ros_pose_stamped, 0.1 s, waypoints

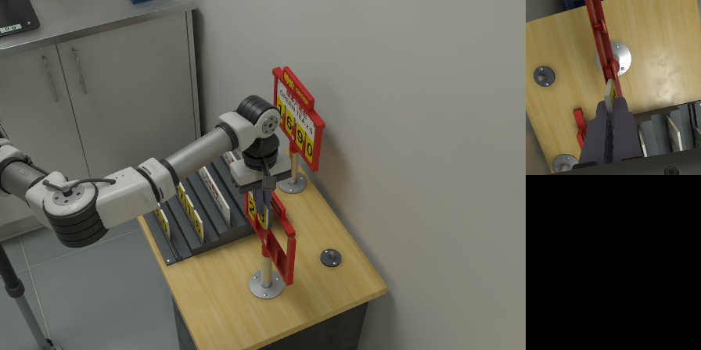R 788 -154 246, 3 -12 -99, -97 -26 0, 4. Camera 623 -1024 1288, 13 67 -73, 99 -17 1
pose: {position: {x: 0.7880, y: -0.1544, z: 0.2457}, orientation: {x: 0.793, y: -0.606, z: 0.050, w: 0.040}}
gripper: {position: 0.0037}

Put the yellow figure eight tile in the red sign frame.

pose: {position: {x: 0.7880, y: -0.1542, z: 0.2120}, orientation: {x: 0.793, y: -0.606, z: 0.050, w: 0.039}}
gripper: {position: 0.0000}
